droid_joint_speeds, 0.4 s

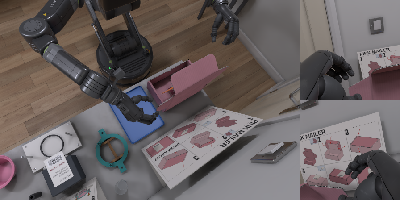R joints 112 50 -93 72 117 -38 43, 707 -225 229, 15 80 -57, 98 -19 0, 40, tips 15 20 124, 23 74 125, 6 75 125, -10 40 66, -22 39 59. L joints 88 55 -55 119 37 -56 81, 603 157 273, 58 -49 -65, -80 -17 -58, 36, tips 15 -21 125, 21 -72 125, 4 -73 125, -12 -73 122, -27 -75 109. Torso joints 165. Base. Camera 822 -371 851, -22 23 -95, 50 86 9

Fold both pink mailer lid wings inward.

[0.00, 0.00, 0.00, 0.00, 0.00, 0.00, 0.00, 0.59, 0.000, 0.000, 0.000, 0.000, 0.000, 0.000, 0.000, 0.000, 0.000, 0.000, 0.000, 0.000, 0.000, 0.000, 0.000, 0.04, 0.07, -0.04, -0.57, 0.93, 0.30, -0.33, 0.62, 0.000, 0.000, 0.000, 0.000, 0.000, 0.000, 0.000, 0.000, 0.000, 0.000, 0.000, 0.000, 0.000, 0.000, 0.000, 0.001, 0.000, 0.000, 0.000]
